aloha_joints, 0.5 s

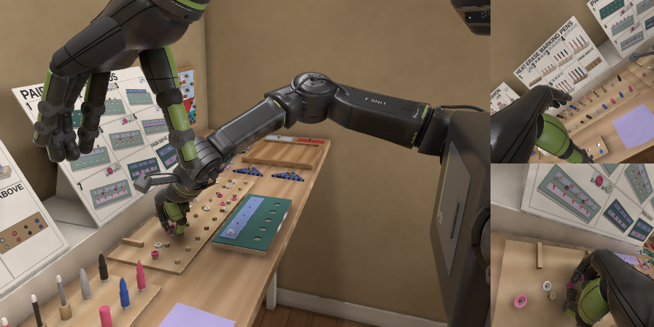R joints 103 9 -113 76 -110 79 -76, 600 -54 15, 0 0 -100, 84 -54 0, 2, tips 18 34 107, 18 57 108, 6 44 66, -10 41 60, -21 40 54. L joints -4 134 34 102 119 -70 34, 424 286 327, 0 0 -100, -100 0 0, 96, tips 15 12 123, 21 -106 124, 4 -106 125, -13 -107 122, -28 -104 102. Torso joints 329. Base. Camera 214 566 435, 31 -89 -34, -94 -33 0
[-0.063, 2.331, 0.587, 1.787, 2.083, -1.220, 0.598, 1.00, 0.015, 0.012, 0.123, 0.021, -0.106, 0.124, 0.004, -0.106, 0.125, -0.013, -0.107, 0.122, -0.028, -0.104, 0.102, 1.791, 0.156, -1.971, 1.320, -1.919, 1.386, -1.330, 0.02, 0.018, 0.034, 0.107, 0.018, 0.057, 0.108, 0.006, 0.044, 0.066, -0.010, 0.041, 0.060, -0.021, 0.040, 0.054, 0.329, 0.000, 0.000, 0.000]

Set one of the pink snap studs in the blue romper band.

[-0.062, 2.331, 0.587, 1.788, 2.083, -1.220, 0.599, 1.00, 0.015, 0.012, 0.123, 0.021, -0.106, 0.124, 0.004, -0.106, 0.125, -0.013, -0.107, 0.122, -0.028, -0.104, 0.102, 1.873, 0.253, -1.950, 1.495, -1.893, 1.444, -1.292, 0.00, 0.018, 0.037, 0.105, 0.018, 0.055, 0.107, 0.006, 0.044, 0.066, -0.010, 0.041, 0.060, -0.021, 0.040, 0.054, 0.329, 0.000, 0.000, 0.000]
